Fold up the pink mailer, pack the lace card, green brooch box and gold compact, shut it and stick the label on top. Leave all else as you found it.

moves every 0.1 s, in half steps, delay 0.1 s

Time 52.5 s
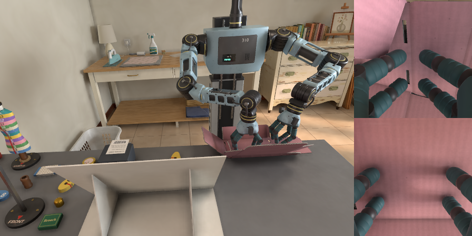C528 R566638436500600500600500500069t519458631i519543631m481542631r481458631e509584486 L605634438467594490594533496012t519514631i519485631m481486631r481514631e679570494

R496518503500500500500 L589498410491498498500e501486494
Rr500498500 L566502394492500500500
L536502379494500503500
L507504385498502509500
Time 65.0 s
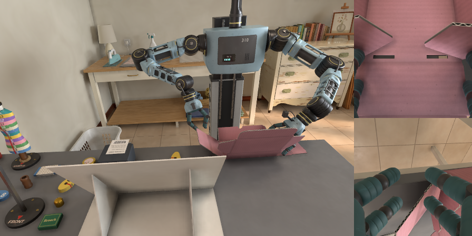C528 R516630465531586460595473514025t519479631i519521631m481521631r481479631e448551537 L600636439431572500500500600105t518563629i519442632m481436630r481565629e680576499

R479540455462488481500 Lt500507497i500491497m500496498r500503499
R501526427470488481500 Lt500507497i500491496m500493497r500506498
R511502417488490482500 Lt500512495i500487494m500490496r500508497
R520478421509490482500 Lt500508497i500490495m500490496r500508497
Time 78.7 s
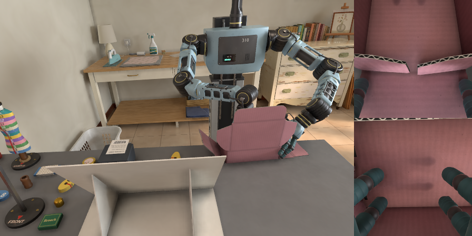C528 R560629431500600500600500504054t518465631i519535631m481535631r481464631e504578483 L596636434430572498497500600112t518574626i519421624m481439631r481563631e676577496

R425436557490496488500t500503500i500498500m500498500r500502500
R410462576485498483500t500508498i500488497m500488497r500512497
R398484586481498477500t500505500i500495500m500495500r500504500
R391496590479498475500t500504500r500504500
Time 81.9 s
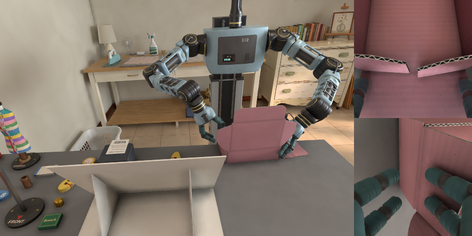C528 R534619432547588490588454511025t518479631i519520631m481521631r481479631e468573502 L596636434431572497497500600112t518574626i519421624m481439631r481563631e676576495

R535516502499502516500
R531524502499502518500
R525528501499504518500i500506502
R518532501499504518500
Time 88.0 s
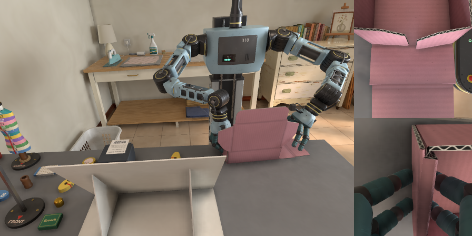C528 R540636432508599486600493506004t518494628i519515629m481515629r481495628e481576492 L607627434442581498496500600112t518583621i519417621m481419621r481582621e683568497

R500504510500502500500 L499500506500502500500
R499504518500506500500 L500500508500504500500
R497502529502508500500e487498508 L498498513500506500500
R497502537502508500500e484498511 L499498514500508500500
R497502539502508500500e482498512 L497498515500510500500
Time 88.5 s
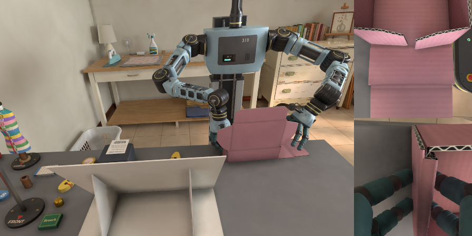C528 R540636434507599486600493503004t518495628i519515629m481515629r481495628e479576493 L607627435441581499499500600112t518583621i519417621m481419621r481582621e683569497

R497504539500510500500 L497500515500510500500
R499504537 L497500515500508500500
R498502533502508500500 L498500513500508500500
R499502525
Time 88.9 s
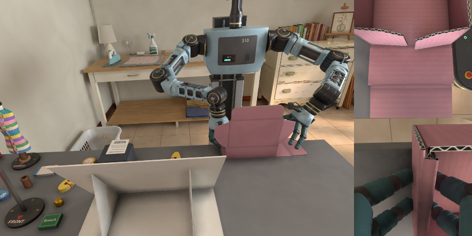C528 R540636440507599485600493499004t518495628i519515629m481515629r481495628e476576495 L607627438441581502504500600112t518583621i519417621m481419621r481582621e683569498

hold
hold
L498498502
hold
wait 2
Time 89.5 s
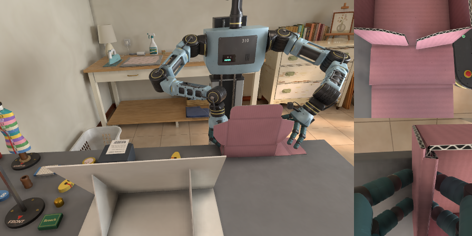C528 R539636442507599486600493497004t518495628i519515629m481515629r481495628e475576496 L606627438442581503505500600112t518583621i519417621m481419621r481582621e683569498

R500502502t500506497i500490496m500489495r500511494 L532484506495502487500t500496502i500507505m500506505r500493505
R500494502t500502499i500496499m500496499r500504498 L559472513489506476500t500490506i500513508m500512508r500487508
R500462502t500499500i500501500m500501500r500499500 L563468521478518471500i500512508r500488508
R504424501500500502500t500497500i500503500m500503500r500497500 L544472528467532476500t500487508i500512507m500512507r500488507
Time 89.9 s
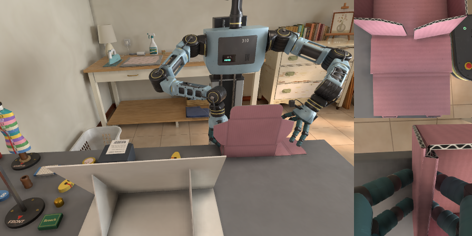C528 R540635442507599486600493497006t518494628i519516629m481516629r481494628e475576496 L613624440449586501509504600112t518575625i519427627m481428627r481573627e687565500

R526400499507500505500t500495500i500505500m500505500r500495500 L526478532461542479500t500488505i500511504m500511503r500489504e527470523
R552400496516500507500t500477502i500519501m500519501r500477502 L516480532458548481500t500488504i500512503m500511503r500489503
R568430495522500510500t500464501i500531500m500532501r500463501 L512482532458550481500t500489501i500510501m500512501r500489501
R570468495524500510500t501462499i500533499r500461499 L512482532458552483500t500487500i500513500m500513500r500487500
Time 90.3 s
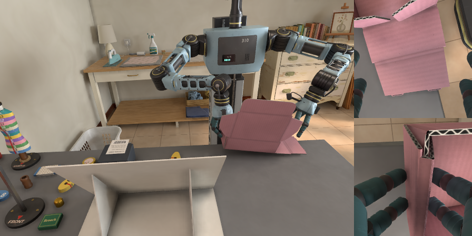C528 R544621442504599491600495496030t518480630i519527631m481526630r481482630e478573492 L617621444458590493530521593109t518563631i519438631m481438631r481562631e690562504

R551506499518500509500t500483500i500520499m500512501r500475499 L512484532458552483500t500488500i500512500m500511500r500489500
R529530501t500499501i500501500m500498500r500495500 L513486534458550481500t500488500i500512500m500511500r500489500
R509540502i500491501r500505501 L511492535457550479500t500487500i500512500m500511500r500489500
R501540504t500505501i500490501m500495500 L508498533459546479500t500487500i500512500m500511500r500488500
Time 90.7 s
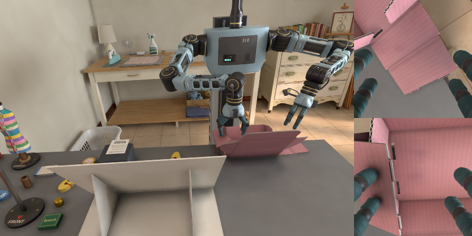C528 R552621441499600501600501496077t518455630i519549630m481544631r481454630e489572485 L619619448464592483557536573081t518548631i519451631m481451631r481549631e694559509

R500540502t500512500i500486500m500487499r500516500 L506502521471534485500t500488500i500512500m500511500r500489500
Rt500523498i500473496m500472495r500532496 Lt500488500i500512500m500511500r500489500
Rt500531496i500465492m500464491r500543491 Lt500488500i500512500m500512500r500488500
R499502496500500498500t500525498m500474493r500537493 L499502494504496501500t500488500i500512500m500512500r500488500
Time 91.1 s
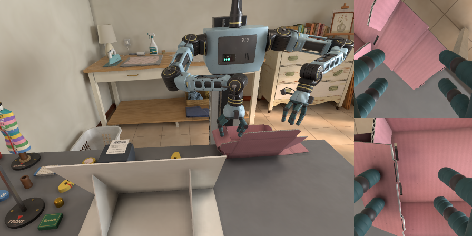C528 R551622442495600501600505496048t518464629i519529630m481526629r481464629e491572484 L620619452467591474572542555052t518533631i519465631m481464631r481537631e697558513

Rt500511499i500484495m500487496r500523495 Lt500493500i500512500m500512500r500488500
Rt500513498i500484494m500484494r500518495 Lt500495500i500505500m500506500r500495500
Ri500488496r500511497 Lt500497500i500505500m500506500r500494500
Rt500512497m500490496 Li500504499m500504499r500496499
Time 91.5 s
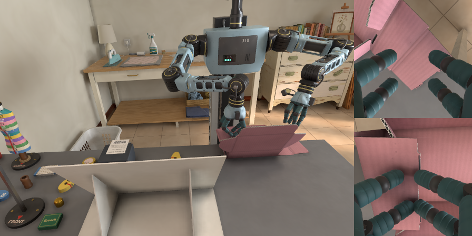C528 R552622440495600501600505496000t518489625i519506624m481506624r481495624e492572484 L620619451467591476570541558031t518523631i519476631m481475631r481525631e697558513

Rt500500501i500502501m500498500r500500501 Lt500493498i500511497m500511497r500488497
Rt500494504i500508504m500504503r500495503 Lt501500500i500501500m500501500r500499500
Rt500481505i500523506m500520505r500479506 Lt500501500i500499500r500500501
Rt500475505i500524506m500523505r500476506 Li500497501m500497501r500503501
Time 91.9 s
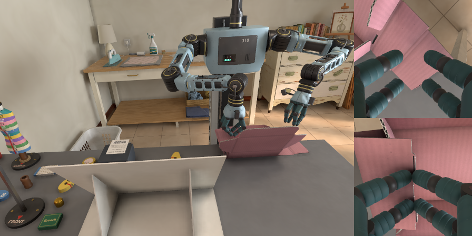C528 R552622441496600501600504496002t518491626i519509626m481508626r481493625e491572484 L620619451467591476570541558022t519520630i519481630m481481630r481519630e697558513

Rt500476505i500521504m500522504r500476505
Rt500485502i500513501m500514501r500481503
R494510503t500497501i500505501m500506501r500485504
Rt500494500i500509500m500510500r500477503
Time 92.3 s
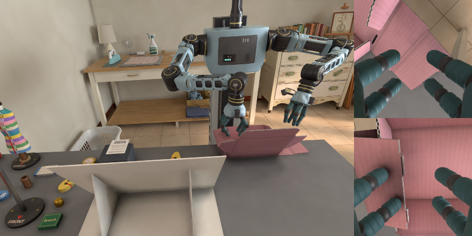C528 R552621441495600500600505496050t518465631i519532631m481532631r481476628e491572484 L620619451467591476570541558027t518522631i519479631m481479631r481521631e696558513

Rr500476502
Ri500507500r500477501
Rt500497500r500485500
Rr500498500 L498498502
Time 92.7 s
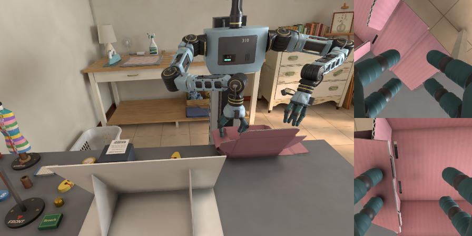C528 R551622441495600501600505496062t518460631i519539631m481539631r481454631e491572484 L620619451467591476570541558027t518522631i519479631m481479631r481521631e696558513

Rr500507500
Rt501497500i500503500m500503500r500507500 Lt500502500i500498500m500498500r500502500
R498498502499498496500 L499500492505494505500t500514500i500486500m500486500r500514500
R500488500499498494500t501497500 L501500475514486512500t500525500i500474500m500474500r500526500
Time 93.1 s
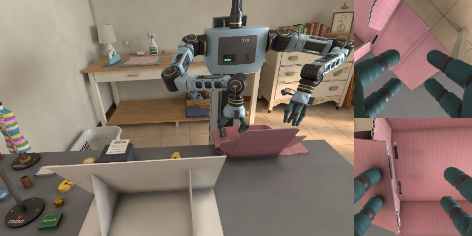C528 R552622441495600501600505496066t518458631i519541631m481541631r481456631e491572484 L620619451467591476570541558028t518523631i519478631m481478631r481522631e697558513

R502478500499496492500 L502502459524480518500t500534500i500465500m500465500r500535500
R504470497496496491500 L503502451529476523500t500532499i500460497m500460497r500539497
R513470495497496493500t500501500 L503504449529474525500t500535491i500459489m500459489r500541489
R527476493497496494500 L501506451531474525500t500538482i500460482m500459481r500541481
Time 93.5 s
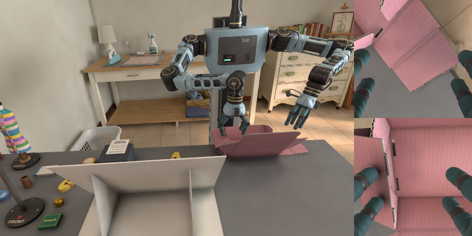C528 R552619440499600500600501498070t519456631i519542631m481542631r481457631e490571484 L621619445460590483559539570103t518560631i519440631m481440631r481559631e695559510

R543492488 L502512455533476522500i500471483
R552512484500498498500 L502520457534480520500t500518488m500483488r500517488
R550544483 L501526461536482518500
R540574484 L499534464538484517500
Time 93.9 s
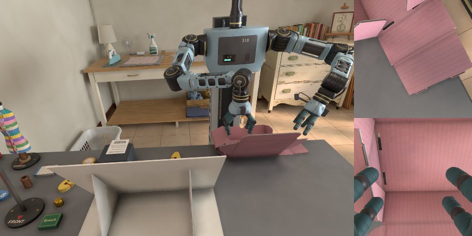C528 R560619438501600500600499500069t519457631i519542631m481542631r481457631e497571481 L621622437450586496544530585112t518594613i519407614m481406614r481594614e689563503

R524590489 L498538468540484517500
R513592495 L498542470542486517500
R506584499 L499544472541488515500
R502576500 L497548472541490515500
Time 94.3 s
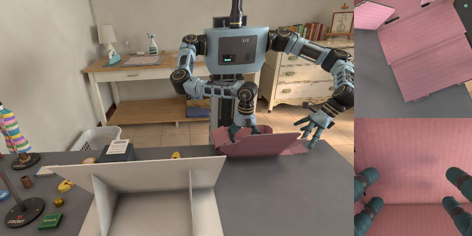C528 R563632436501600500600499500069t519457631i519542631m481542631r481457631e501575482 L621628432442581509536515592112t518595612i519406613m481406613r481594613e684567497

R500556502 L496538480533492512500
R498534502 L498524488
L499510496509496502500
Rt499501501
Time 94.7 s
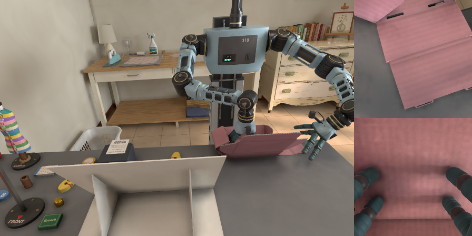C528 R564638436500600499600500500070t519456630i519542631m481542631r481457631e503578483 L621633429436574520531501595112t518595612i519406613m481406613r481594613e673572490

Rr500501501
Rm500501500
Ri500501501 L490502502
L463514507e491500494
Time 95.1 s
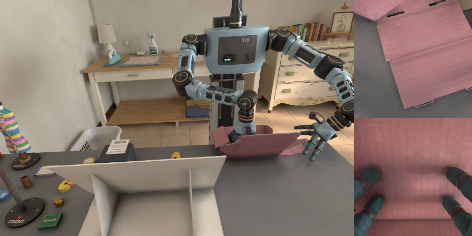C528 R564638436500600499600500500069t519456631i519542631m481542631r481457631e503578483 L621634429436574520531500595112t518595612i519406613m481406613r481594613e672572490

L433528513500502498500e478510490
Rt499502501 L415528514500504498500e467514486
L416524518500506500500e467516488
L429514525
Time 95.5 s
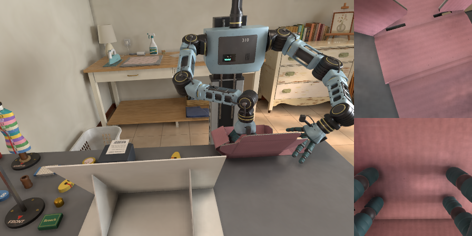C528 R564638436500600500600500500069t519457631i519543631m481543631r481457631e503578483 L610638431437575521532500595112t518595612i519406613m481406613r481594613e668574488

Ri500501500 L446508539500502500500
L463504550500494500500
Ri500501500 L472502556500484500500
L468500549500472500500
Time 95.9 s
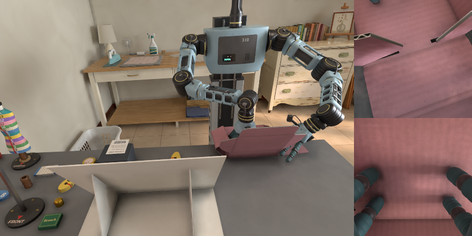C528 R564638436500600500600500500069t519457631i519543631m481543631r481457631e504578483 L603639436437575520531500595112t518595612i519405612m481406613r481594613e670575489

Rr500501500 L464500537502464500500
L458500524502456500500i500502502
L457500518502458502500
Rt499503500 L466500513500470502500i500503503
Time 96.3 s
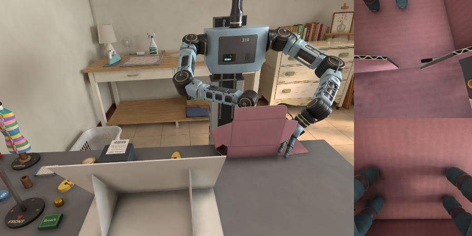C528 R564638436500600500600500500069t519456631i519542631m481543631r481457631e504578483 L598639441434575506510500600112t518595612i519403611m481406613r481594613e677575496

Ri500502500
Li500505504
Rr500502500 Lt501499501
Ri500503501 Lt501498501i500505504
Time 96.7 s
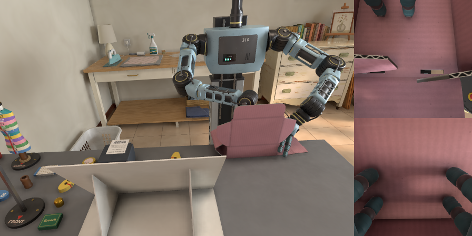C528 R564638436500600500600500500070t518456631i519543631m481543631r481456631e503578483 L595639442432574499499500600112t518596612i519405612m481406613r481594613e680575498

Ri500502501
Lt501498501
Rt500504501 Lt501502499i500501501
Rr500503501 Lt501504497i500500501
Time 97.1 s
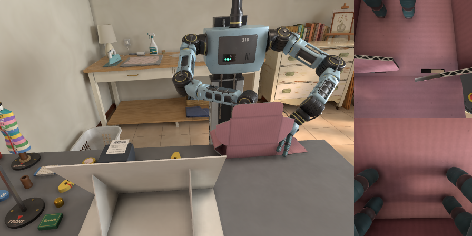C528 R564638436500600500600500500070t518456631i519543631m481543631r481456631e503578483 L595638442432574499499501600112t519592615i519408614m481406613r481594613e680575498

L494502499t500490506i500501501m500509506r500491506
L497500494t500487508i500501500m500513508r500487508
Rt500505501 L499498492i500502501
Rr500503500 L500496490t500501499i500501501m500513508r500489506
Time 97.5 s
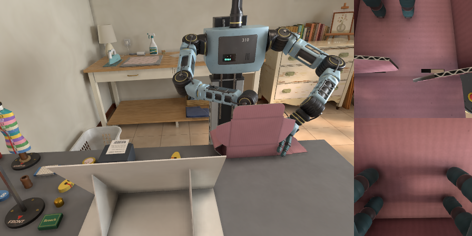C528 R564638436500600500600500500070t518456631i519543631m481543631r481456631e503578483 L595638442432574499499500600112t519585620i519406613m481414619r481586619e680575498

L500496490m500512508r500489507
Rr500503500 L502496489t500497502i500502502m500504503r500496503
Rr500503500 L504494489t500484508i500517512m500512505r500486506
L504496489t500480510i500523516m500516506r500481507
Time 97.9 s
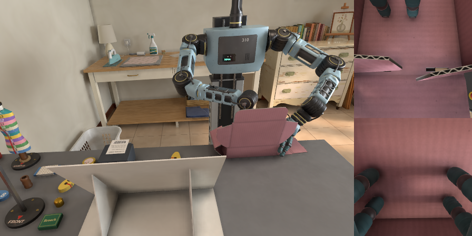C528 R563638436500600500600500500070t518457631i519544631m481543631r481457631e503578483 L596638441433574500500500600112t519582621i519408615m481423624r481575625e679575497

L504498489500500502500t500488506i500515510m500508503r500489504
L500502492501500504500m500506503
Rt501505500i500501500 L499506494501500504500i500505503m500505502r500492503
L499506494i500503502r500491504
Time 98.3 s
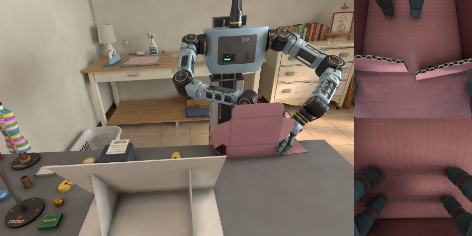C528 R563638436500600500600500500070t518457631i519544631m481543631r481458631e504578483 L597637440431573499500500600112t519574625i519419623m481429627r481571627e679575497

R501508504r500501500 Lt500495503i500504502m500505503r500488505
R501484508
R500464510i500500501 Li500503501m500505502r500487505
R500460508t500502500i500499500r500499500
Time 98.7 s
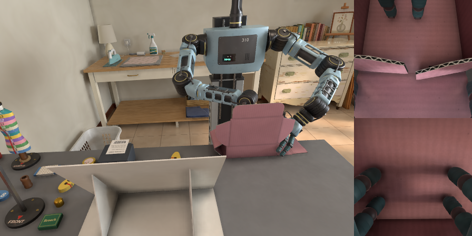C528 R564638437500600500600500500068t519460631i519544631m481543631r481459631e503578483 L597637439431572500500500600112t519573626i519419622m481428627r481570628e679575498

Rt500497500
Rr500498500 Li500502501r500488504
Rt500496500 Li500502501
Lt500497501
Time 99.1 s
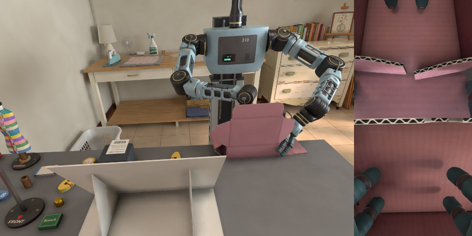C528 R564633437501600499600499500069t519457631i519543631m481543631r481458631e501577483 L597637439431572500500500600112t519572627i519418621m481427626r481569628e679575497

Lm500507503
Li500502501
hold
R498500502
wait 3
R493458503t500508500i500492500m500491500r500508500
R482416503500498500500t500512500i500488500m500488500r500512500
R464392505499498494500t500512500i500488500m500488500r500512500e454460494
